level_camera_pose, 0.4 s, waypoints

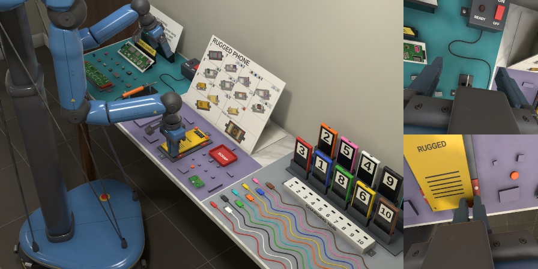R -105 1398 1560, 0 100 0, 61 0 -80, 12. L -167 1268 2048, 32 94 12, 60 -11 -79, 94. Base. Camera 2235, 0 65 76, 100 0 0
R474850640500600500561500420012 L458817762532594512560489421094 B500500500

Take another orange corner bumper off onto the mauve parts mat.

R480845637500600500561500420000
